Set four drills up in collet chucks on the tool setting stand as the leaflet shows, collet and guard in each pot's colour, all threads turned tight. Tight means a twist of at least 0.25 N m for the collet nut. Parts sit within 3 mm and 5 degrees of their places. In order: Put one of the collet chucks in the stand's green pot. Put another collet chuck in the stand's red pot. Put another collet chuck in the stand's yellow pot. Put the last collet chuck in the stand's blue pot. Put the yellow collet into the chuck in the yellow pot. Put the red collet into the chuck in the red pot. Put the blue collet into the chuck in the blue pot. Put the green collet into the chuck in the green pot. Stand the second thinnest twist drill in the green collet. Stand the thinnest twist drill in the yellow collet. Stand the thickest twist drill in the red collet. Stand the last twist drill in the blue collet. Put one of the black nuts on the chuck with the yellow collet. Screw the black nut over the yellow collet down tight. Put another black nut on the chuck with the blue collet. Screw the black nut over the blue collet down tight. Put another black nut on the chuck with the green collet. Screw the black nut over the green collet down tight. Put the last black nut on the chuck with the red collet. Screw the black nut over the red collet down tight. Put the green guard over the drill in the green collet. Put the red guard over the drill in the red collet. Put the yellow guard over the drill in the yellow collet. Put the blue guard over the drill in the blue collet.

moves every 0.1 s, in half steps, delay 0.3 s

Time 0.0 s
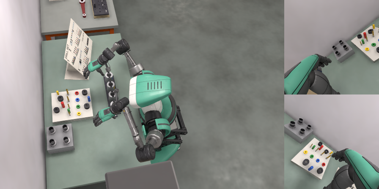C558 R444877516500600500402500478096t515488623i521606624m504606625r487607622l472604602e487880587 L467873435499600501598501521096t515512623i521394624m504394625r487393622l472396602e530876383

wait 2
Ri501500500r500489501l500498501
Ri502500500m501500500r500458494l502476507
Rm502500500r502436467l506446496
Rm502500500r503448447l507439468
Ri501500500r502476456l504462454
Rl502488463
Rl500500483
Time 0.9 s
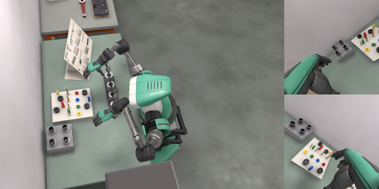C558 R444877516500600500402500478096t515488623i523605624m505606625r488563614l474578609e487880587 L467873435499600501598501521096t515512623i521394624m504394625r487393622l472396602e530876383

Rr500501495l501500494
R503494501r500501496 L503494501
R504484500e492496498 L505484502e487496501
R505472502e488488495 L505472502499500503500e482490501
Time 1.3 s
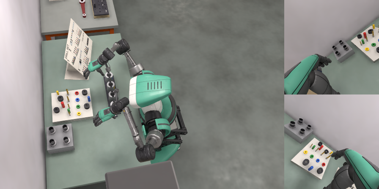C558 R444877516500600500402500478096t515488623i524605624m506606625r490539570l479539562e487880587 L467873435499600501598501521096t515512623i521394624m504394625r487393622l472396602e530876383

R505462502499500503500e495474496 L504464500e488478502
R505456502e497468495 L504458500e488472507
R503448501e499460489 L503448501e487464510
R500452500e501458493 L501450502e493462508
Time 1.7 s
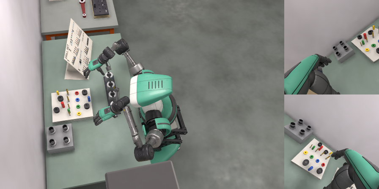C558 R444874516500600500403500478096t515488623i524605624m506606625r490540567l479539559e485879586 L468870435498600501598501521096t515512623i521394624m504394625r487393622l472396602e528875383

R500456500e505458497 L500454500e499462507
R500458500e505460497 L500458500e500464504
R500460500e505460497 L500460500e500464504
R500460500e509458500 L500458500e503462505
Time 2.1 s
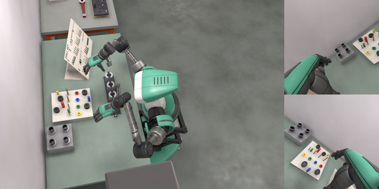C558 R445863516499600499403499478096t515488623i524605624m506606625r490540567l479539559e485871585 L469859435498600501598502521096t515512623i521394624m504394625r487393622l472396602e526868385

R500462500e509460500 L500462500e503466505
R500464500e505464497 L500466500e502468503
R500462500e505462497 L500462500e502466503
R497460499e507458496 L500458500e501464506
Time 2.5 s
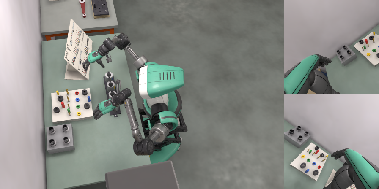C558 R445854516499600499403499478096t515488623i524605624m506606625r490540567l479539559e487861584 L469849435498600500598502521096t515512623i521394624m504394625r487393622l472396602e526859386

R500460500e506460494 L500460500e499466507
R500464500e504464495 L498464501e499468507
R498464501e505464497 L497464499e499468507
R498466501e505466497 L497466499e500470504
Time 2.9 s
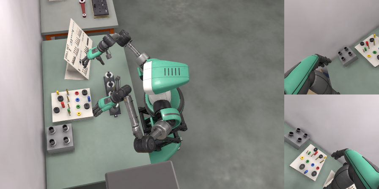C558 R445845516499600499403499478096t515488623i524605624m506606625r490540567l479539559e488853584 L469841435498600501598501522096t515512623i521394624m504394625r487393622l472396602e526852388

R500468500e503466496 L500468500e500472504
R499466498e503466496 L500466500e500470504
R497464499502500499500e503462496 L498464501e501466506
R497464499e503462496 L498464501e503464505
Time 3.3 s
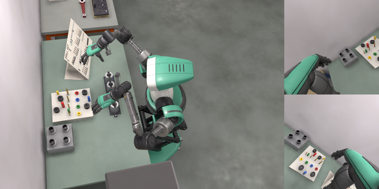C558 R445837516499600500403499478096t515488623i524605624m506606625r490540567l479539559e489845583 L468833435498600501598501522096t515512623i521394624m504394625r487393622l472396602e526845389

R498468501e502466499 L497468499e504466503
R498476501e501474502 L497476499499500498500e504472500
R497486499 L497488499e502484499
R497498499499500498500
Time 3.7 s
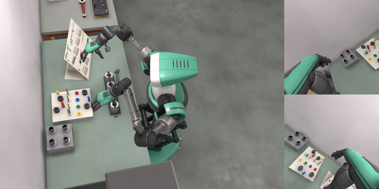C558 R444830516499600500403499478096t515488623i524605624m506606625r490540567l479539559e490837582 L468825435498600500598501521096t515512623i521394624m504394625r487393622l472396602e527837390

hold
R500498500
hold
hold
